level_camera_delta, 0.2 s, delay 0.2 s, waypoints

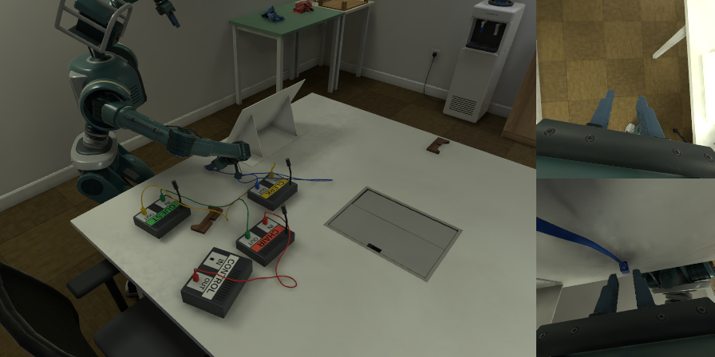R -242 952 1381, -68 60 43, -53 0 -85, 23. L -467 551 2052, 35 91 22, 54 0 -84, 35. Base. Camera 983, 0 60 80, 100 0 0

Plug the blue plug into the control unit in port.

R492510506500500500499 L500500500 B500500500
